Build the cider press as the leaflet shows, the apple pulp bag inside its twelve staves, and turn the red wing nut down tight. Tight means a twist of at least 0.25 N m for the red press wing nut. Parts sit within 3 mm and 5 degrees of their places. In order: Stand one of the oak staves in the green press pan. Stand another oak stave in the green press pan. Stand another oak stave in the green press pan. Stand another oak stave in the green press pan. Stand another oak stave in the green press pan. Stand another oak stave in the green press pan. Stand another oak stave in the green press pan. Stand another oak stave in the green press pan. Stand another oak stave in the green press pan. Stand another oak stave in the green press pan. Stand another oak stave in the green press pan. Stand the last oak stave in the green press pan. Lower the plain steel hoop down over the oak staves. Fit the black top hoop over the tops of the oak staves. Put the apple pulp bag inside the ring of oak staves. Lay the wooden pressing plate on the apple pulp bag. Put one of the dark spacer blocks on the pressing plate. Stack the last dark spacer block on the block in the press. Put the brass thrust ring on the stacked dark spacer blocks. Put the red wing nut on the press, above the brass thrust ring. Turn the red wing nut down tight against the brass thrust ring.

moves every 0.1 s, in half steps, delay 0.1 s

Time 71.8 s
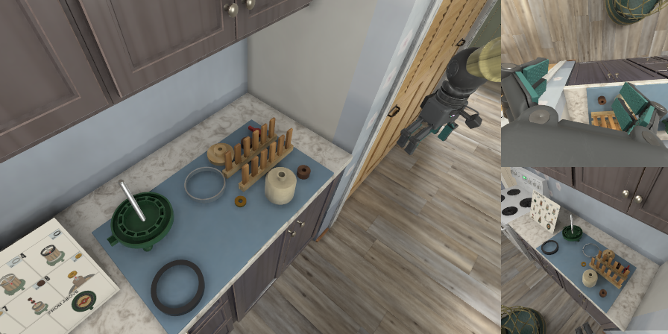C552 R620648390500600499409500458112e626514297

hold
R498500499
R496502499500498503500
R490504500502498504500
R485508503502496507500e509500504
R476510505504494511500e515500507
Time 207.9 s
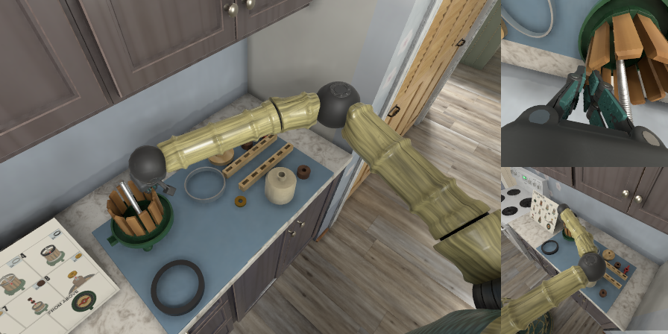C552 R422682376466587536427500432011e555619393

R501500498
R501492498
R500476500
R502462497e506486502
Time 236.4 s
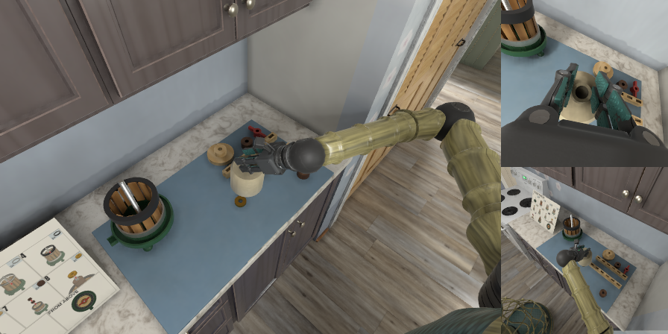C552 R495667389434561545556500583033e644645408

R415434465505508508500
R415434463505506508500e385492505
R416436464505506508500
R416438464506506506500
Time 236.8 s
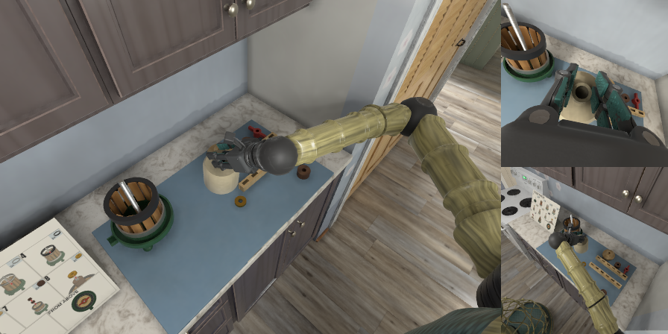C552 R476654382435557550561500580033e618643410

R415434465506506506500
R416434464503506507500e392478484
R419436463503508507500
R418436465506508506500
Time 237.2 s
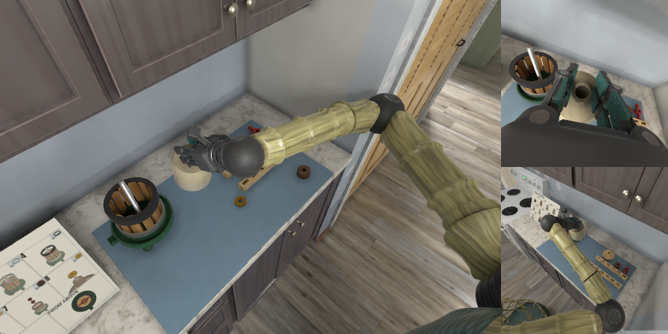C552 R458641374435553555564500576033e593638408

R416436464506506506500
R415438463505506508500
R413456466504504505500e406478462
R408476466
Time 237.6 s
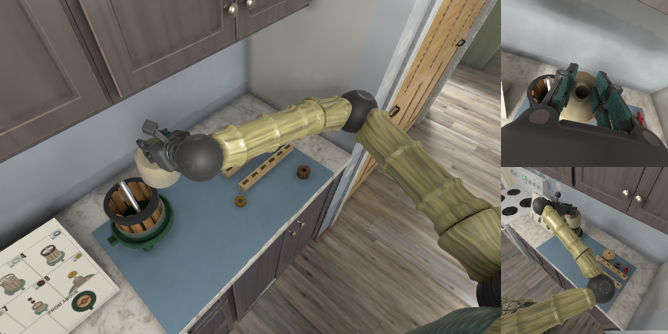C552 R439628367437549560569500572033e570630401

R413492469502500501500
R424494473
R448496481
R471494489
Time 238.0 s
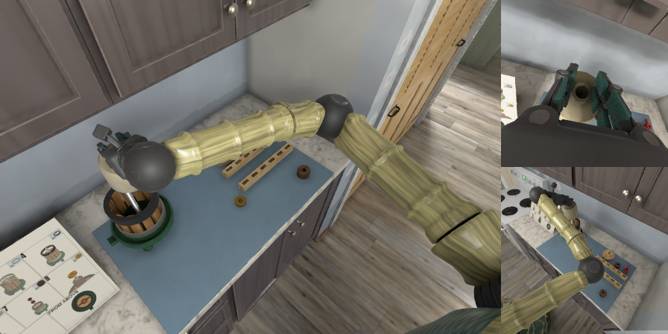C552 R420626361437548561570500572033e553628392

R490496496
R500498500
hold
hold
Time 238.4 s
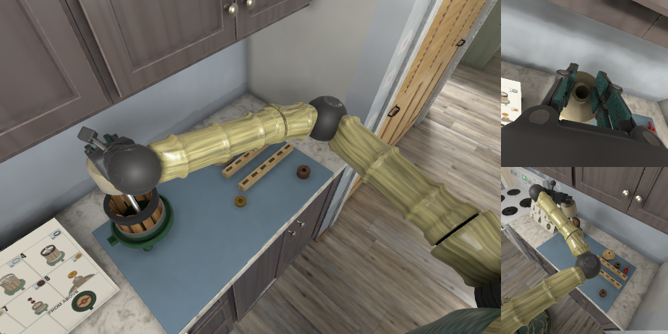C552 R416626359437548561569500572033e549627390

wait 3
R504496498
hold
hold
R501496498501500503500
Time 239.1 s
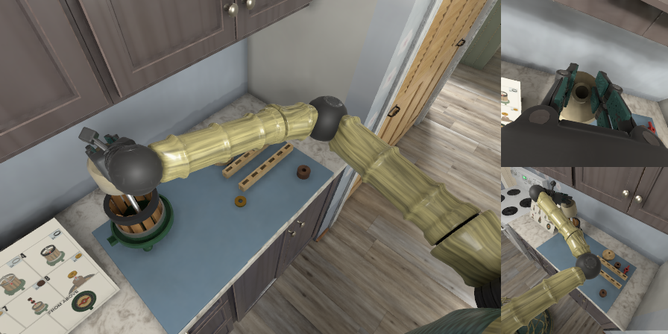C552 R416626359437548561569500572033e550627390

hold
R501496498502500501500
R502498497
R502502497502500501500
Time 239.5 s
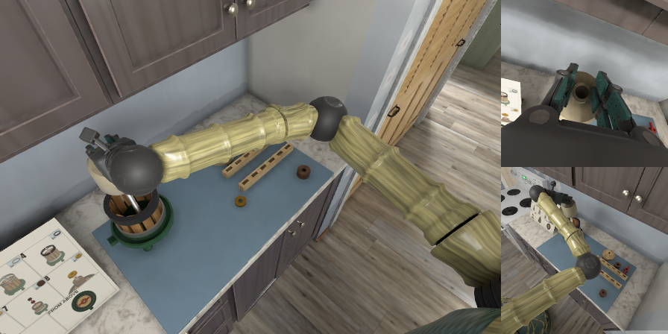C552 R416626360437547561569500572033e550628390

R501506498
R501504498
R501504498502500501500
R500504496
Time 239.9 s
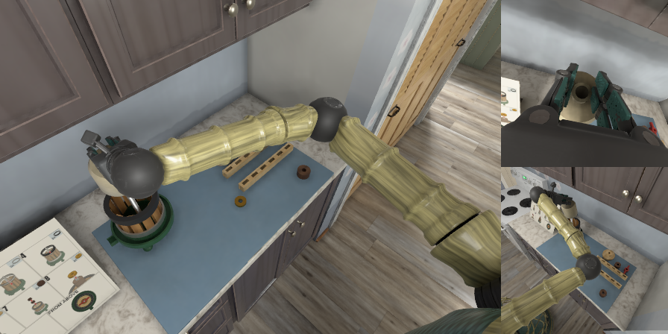C552 R416628360437547561569500572033e550629391

R502504497
R502504497
R501508498
R501508498e502514501
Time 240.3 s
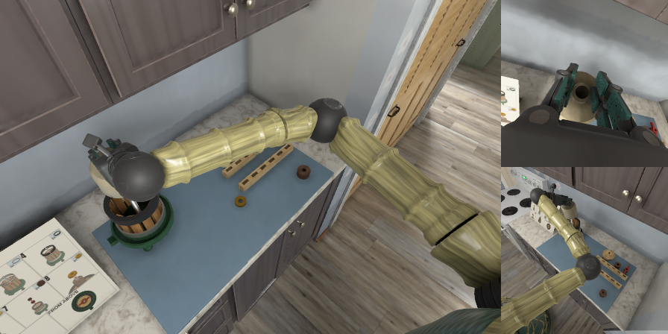C552 R416630359437547561569500572033e550630391

R501506498
R501504498
hold
hold
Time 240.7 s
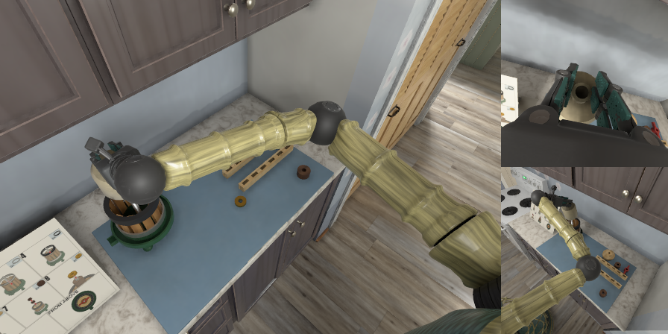C552 R416632360436547561569500572033e550632391

hold
R501506498
R499514502500500500500
R494518506496500495500
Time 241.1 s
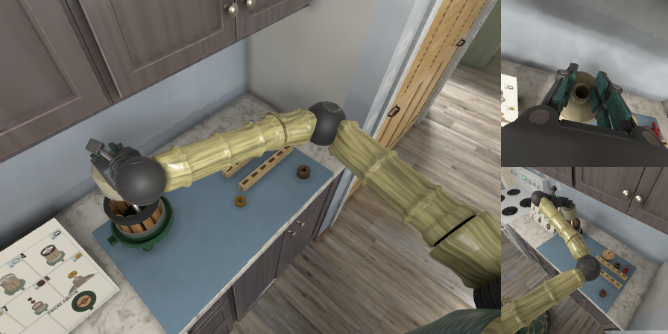C552 R416634360436547561569500572033e550632391

R490518508492500490500
R489524510489500488500
R489532510489500488500
R491542511489500488500
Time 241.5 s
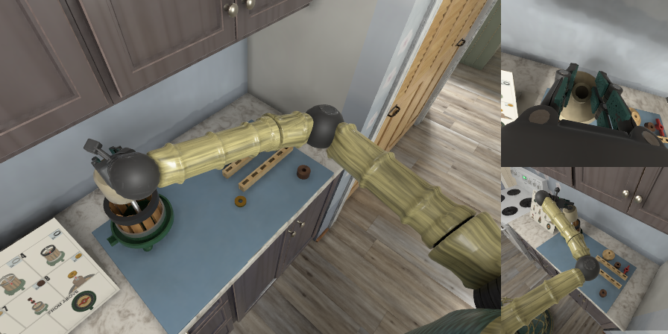C552 R413639362439554558569500572033e549634390

R492552509490500489500
R493564507492500490500
R494574506493500493500e499544494
R496580502496500495500
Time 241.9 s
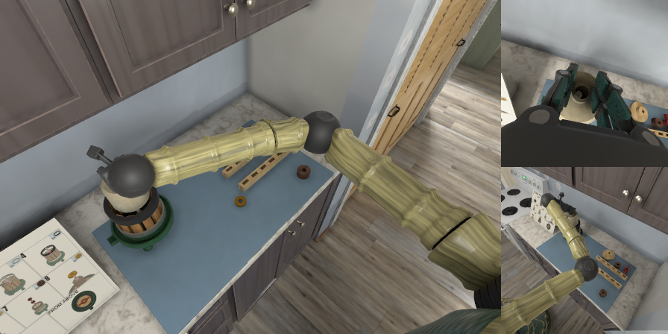C552 R411653365445564553570500572033e548638389

R500584500
R502582497
R502578497
R502566497498500499500
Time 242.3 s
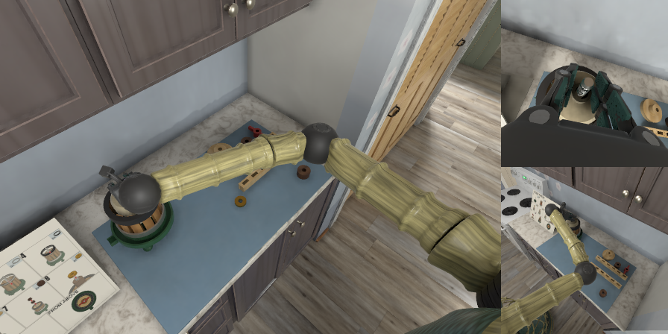C552 R410670365446565553570500572033e549648388

R504552498
R504534498e504522498
R502516497e504518498
R502504497
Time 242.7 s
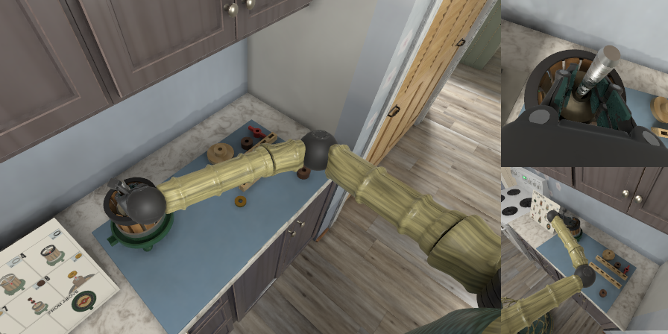C552 R410684365446566552570500572033e550655388

hold
hold
R501500498500500500515
R501500498500498500512
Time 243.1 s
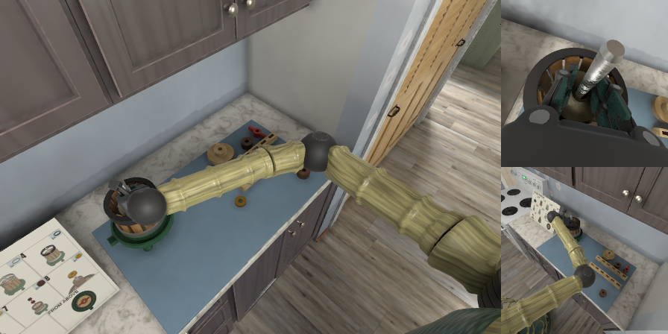C552 R410684365446566552570500572033e550656387

hold
hold
R505496496
R513484487
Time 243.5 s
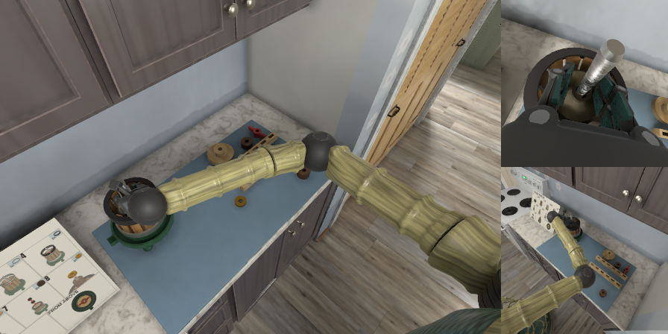C552 R411684365446566552569500572045e550656387

R526466474
R541450462
R550448466500502500525
R554454482
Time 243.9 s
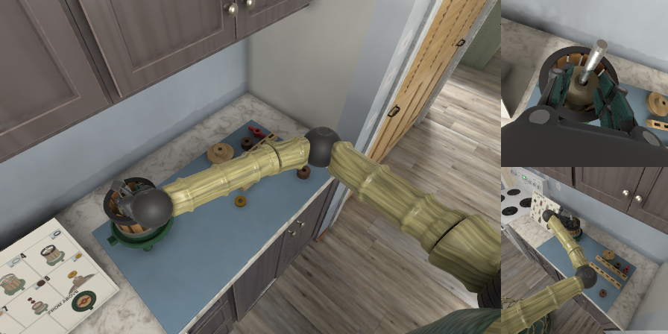C552 R417676358445566552569500572045e552653389

R563466509
R575474538e568494538
R582484561e586498543
R582492573e598500543
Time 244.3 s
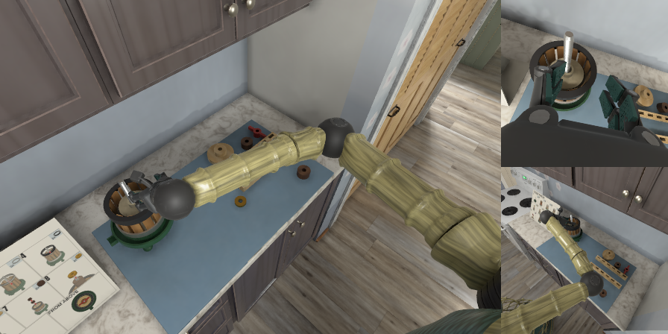C552 R432669362445566552569500572070e562650395

R577502577e599500539
R572510581e599500534
R566514587e598502529
R558518589e590504522
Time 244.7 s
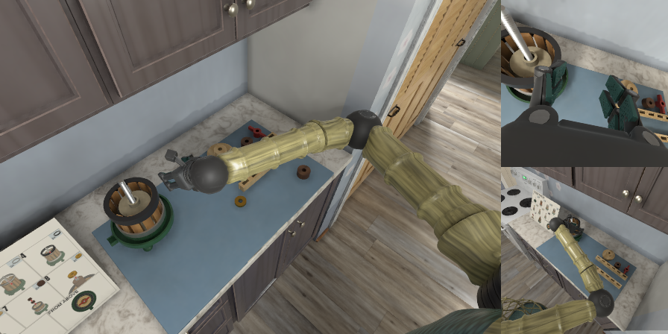C552 R446669377446566552569500572070e583650404

R551526592e586506517
R545532593e584508513
R541538592502500501500e577510509
R535542594e568510505
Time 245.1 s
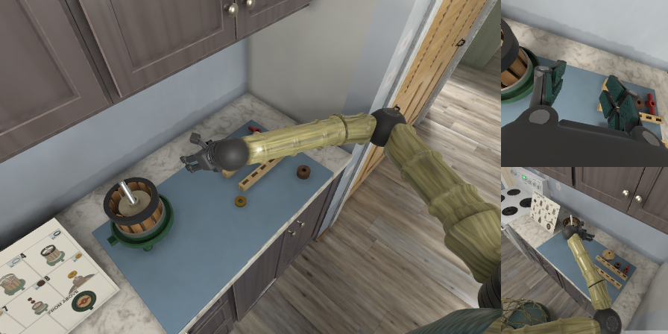C552 R459675400445566552569500572070e602651408

R531546593e557508503
R527546593e549510501
R520548591e539516499
R518550592
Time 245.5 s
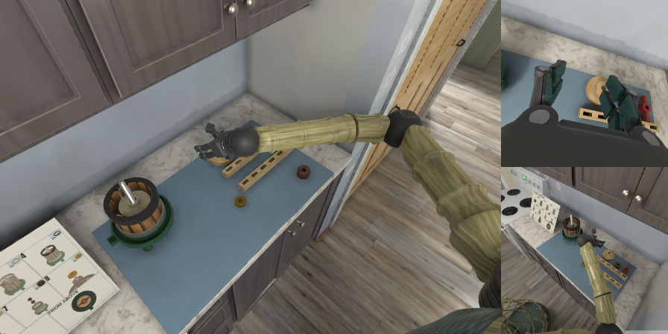C552 R465686421445565553570500572070e615653409

R515554592
R510556592
R505558579
R503560559
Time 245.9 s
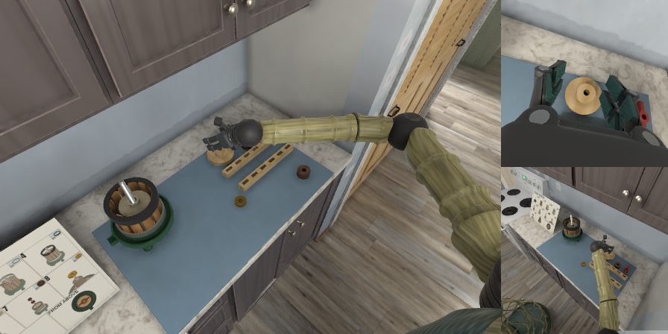C552 R468698441445565553570500572070e620656408

R501552536502500501500
R500536514e499522494
R497520501
R497508498
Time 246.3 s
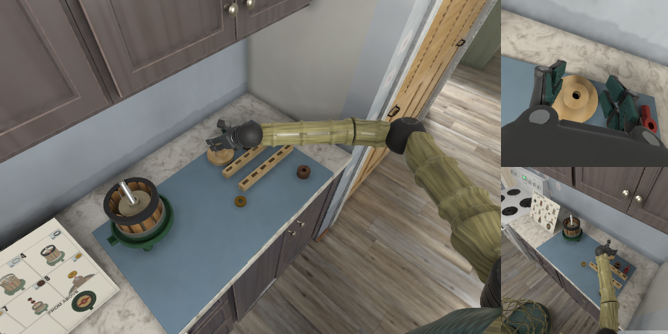C552 R469708448445565553570500572070e620660407

hold
R499500497
R501500498
R501500498
hold
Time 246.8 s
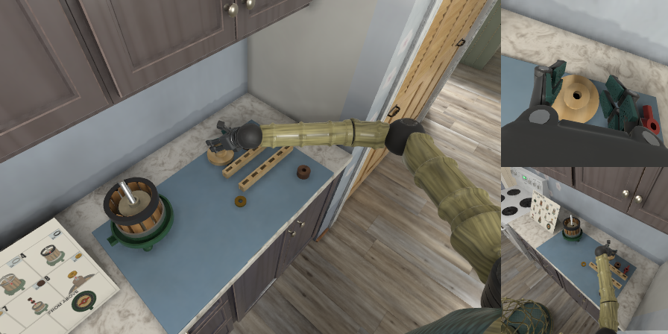C552 R468709448445565553570500572070e620661407

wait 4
R497498498
hold
hold
hold
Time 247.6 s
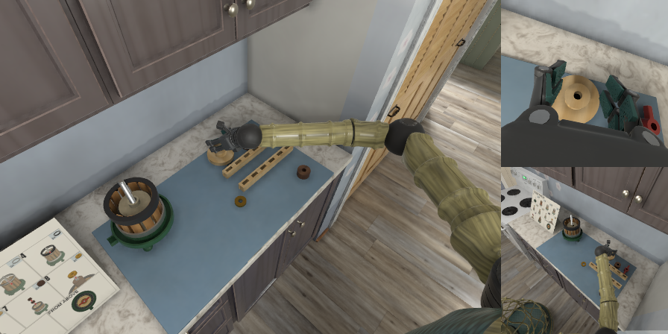C552 R468709448445565553570500572070e620661407

R495508497
R492518495
R493530496
R498534499
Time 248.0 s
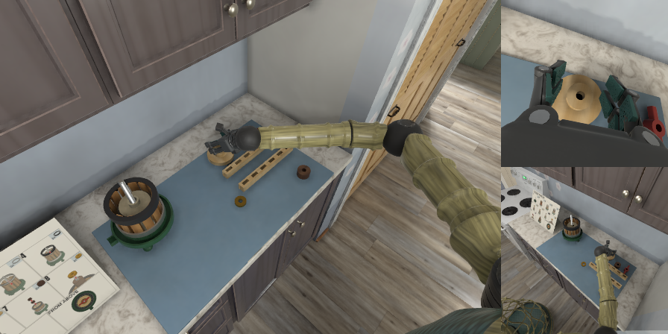C552 R467711447445565553570500572070e619661407

R500530500
R500518500
R499508497
hold
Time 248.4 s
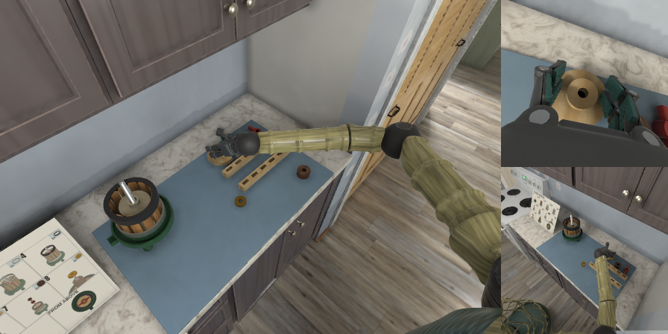C552 R467717448445565553570500572070e618664406

R499500497
R500500500500500500460
R500500500500500500460
R499500497500500500460
